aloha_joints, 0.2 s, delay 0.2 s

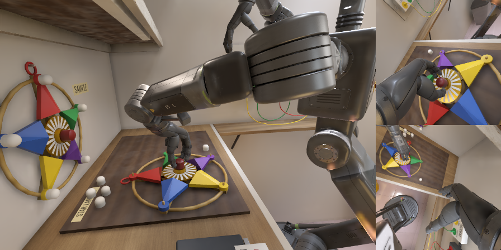R joints 125 -10 -70 76 -72 104 -119, 269 155 1271, -33 -24 -91, 78 48 -40, 96, tips 15 -12 123, 21 106 124, 4 106 125, -13 107 122, -28 104 102. L joints 79 100 -93 94 129 -74 -94, 274 501 931, 0 0 -100, -23 97 0, 38, tips 15 -20 124, 24 -73 126, 6 -73 125, -10 -42 62, -22 -40 57. Torso joints 321. Base. Camera -117 823 1211, 69 -65 -31, -69 -72 -4
[1.377, 1.750, -1.627, 1.638, 2.258, -1.285, -1.641, 0.40, 0.015, -0.020, 0.124, 0.024, -0.073, 0.126, 0.006, -0.073, 0.125, -0.010, -0.042, 0.062, -0.022, -0.040, 0.057, 2.183, -0.170, -1.220, 1.326, -1.259, 1.817, -2.083, 1.00, 0.015, -0.012, 0.123, 0.021, 0.106, 0.124, 0.004, 0.106, 0.125, -0.013, 0.107, 0.122, -0.028, 0.104, 0.102, 0.321, 0.000, 0.000, 0.000]

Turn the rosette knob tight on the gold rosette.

[1.376, 1.753, -1.630, 1.641, 2.261, -1.272, -1.638, 0.39, 0.015, -0.021, 0.124, 0.023, -0.073, 0.126, 0.006, -0.073, 0.125, -0.010, -0.042, 0.064, -0.022, -0.040, 0.058, 2.183, -0.170, -1.220, 1.325, -1.259, 1.816, -2.083, 1.00, 0.015, -0.012, 0.123, 0.021, 0.106, 0.124, 0.004, 0.106, 0.125, -0.013, 0.107, 0.122, -0.028, 0.104, 0.102, 0.321, 0.000, 0.000, 0.000]
